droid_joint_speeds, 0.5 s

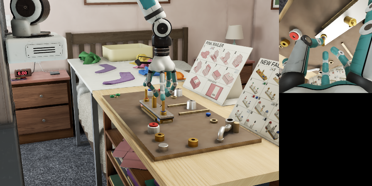R joints 20 38 113 0 28 -14, 511 -159 131, 0 0 -100, 100 -9 0, 29, tips 0 -22 147, 112 -36 130, 14 18 147, -13 18 146, -111 -36 131. Torso joints 836. Base. Camera 5 -1262 457, 34 90 -26, 93 -36 -2

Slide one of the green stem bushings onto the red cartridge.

[0.00, 0.00, 0.00, 0.00, 0.00, 0.00, 0.14, 0.000, -0.117, 0.006, 0.000, 0.000, 0.000, 0.070, 0.097, 0.006, -0.071, 0.097, 0.007, -0.002, -0.001, -0.002, 0.000, 0.000, 0.000, 0.000]
